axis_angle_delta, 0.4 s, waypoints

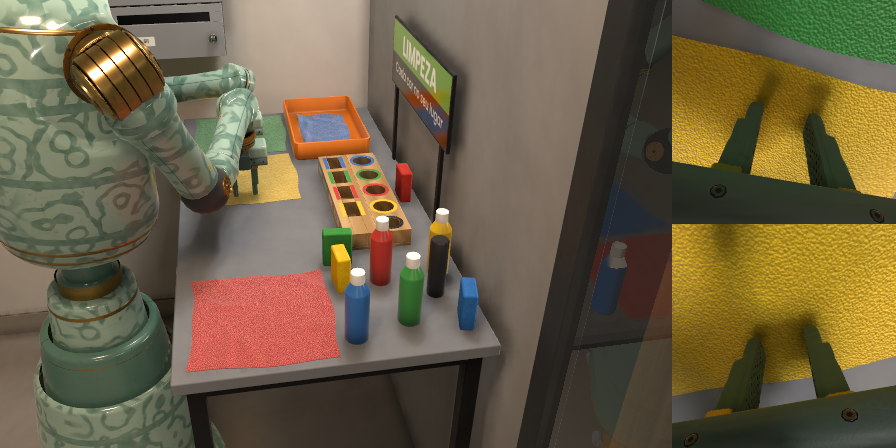R 397 74 19, 4 6 -100, 91 -42 1, 33. L 471 227 18, 3 6 -100, 91 -42 0, 35. Base. Camera -211 -1175 763, 49 70 -52, 82 -57 0

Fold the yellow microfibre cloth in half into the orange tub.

right position: 0.1 0.0 -0.5
left position: 0.1 0.0 -0.4; rotation: 0.45 -0.64 -0.62 0.2
base: 0.0 0.0 0.0
